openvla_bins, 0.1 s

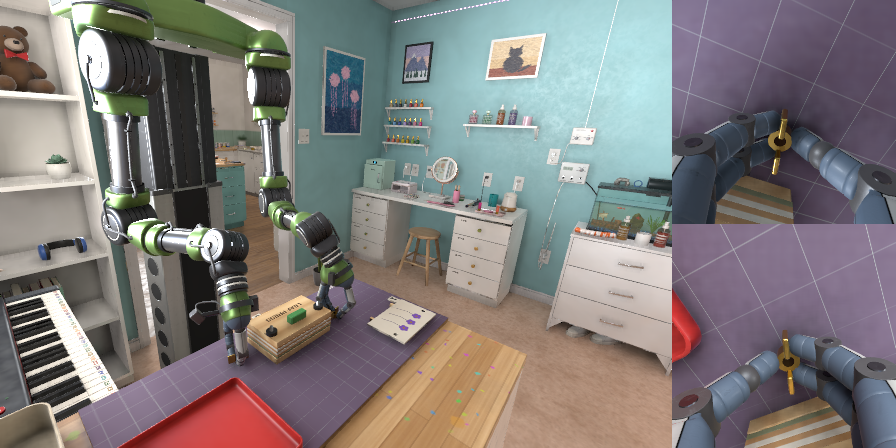R -209 282 687, -3 96 29, -48 -27 83, 7, tips 0 -12 145, 12 12 147, -12 12 146. L -1 239 868, -4 95 30, 91 16 -38, 7, tips 0 13 145, 12 -10 146, -12 -12 146. Base. Camera 1370, 4 -95 -30

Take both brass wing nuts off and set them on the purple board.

128 128 128 128 128 128 0 128 128 128 128 128 128 128 128 128 128 128 128 128 128 128 0 128 128 128 128 128 128 128 128 128 128 128 128
